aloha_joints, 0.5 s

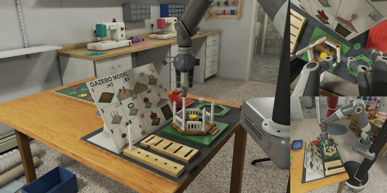R joints -55 32 -28 104 3 56 13, 515 294 170, 2 0 -100, 99 -16 2, 8, tips 0 -16 175, 30 96 175, 0 15 178, -30 100 175. Torso joints 697. Base. Camera -574 468 527, 94 1 -33, -1 -100 -4
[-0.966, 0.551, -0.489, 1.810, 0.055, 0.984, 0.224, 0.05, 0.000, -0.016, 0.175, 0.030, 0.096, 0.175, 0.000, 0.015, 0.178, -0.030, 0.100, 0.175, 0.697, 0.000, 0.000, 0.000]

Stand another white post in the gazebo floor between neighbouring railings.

[-0.978, 0.600, -0.496, 1.828, 0.118, 0.911, 0.219, 0.00, 0.000, -0.009, 0.173, 0.030, 0.095, 0.175, 0.000, 0.004, 0.173, -0.030, 0.099, 0.175, 0.696, 0.000, 0.000, 0.000]
